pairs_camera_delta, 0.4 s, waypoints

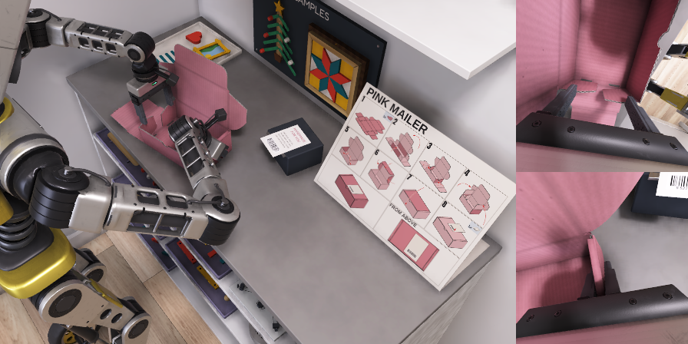R -103 -58 1436, 36 19 91, 78 48 -40, 10. L -285 -173 1462, 6 67 74, -65 59 -48, 88. Base. Camera 1090, -1 -64 -77

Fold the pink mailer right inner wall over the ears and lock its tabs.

R: position x=-1 y=+12 z=+19 rotation rx=-1.2 ry=+1.2 rz=-1.0 grip=+2 | L: position x=-2 y=+11 z=+15 rotation rx=+0.4 ry=-0.1 rz=+0.4 grip=+1 | base forward=+0 left=+0 turn_left=+0.0
